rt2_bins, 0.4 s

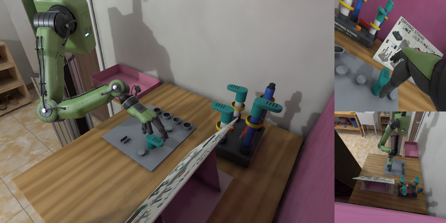R 514 -389 85, 27 -18 -95, 80 -50 32, 96, tips 15 -12 123, 24 105 124, 6 106 125, -10 40 66. Base. Camera 644 -977 662, -10 78 -61, 99 14 0

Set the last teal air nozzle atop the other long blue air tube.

0 129 128 125 128 128 129 0 128 128 128 128 128 128 128 128 128 128 128 128 128 128 128
